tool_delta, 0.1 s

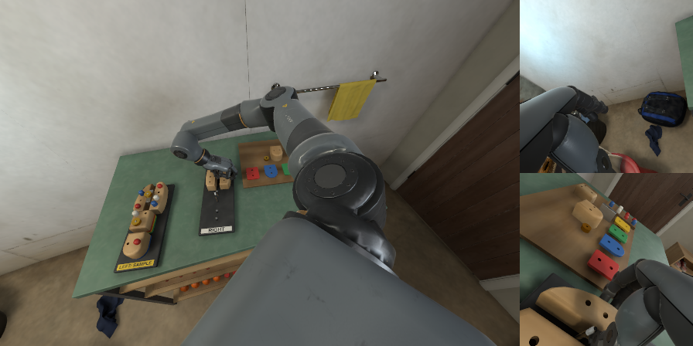R -150 577 468, 0 100 1, 99 0 11, 36, tips 17 20 123, 26 72 124, 6 73 124, -13 42 56. L -559 273 -204, 0 100 0, 79 0 -61, 96, tips 17 13 122, 29 -106 123, 6 -107 125, -18 -107 121. Base. Head -52 50. Camera 630, 0 77 64, 100 0 0

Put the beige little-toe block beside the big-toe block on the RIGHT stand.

R500500503500500500485t503526493i499486497m500486496r500500500 L500500500 B500500500
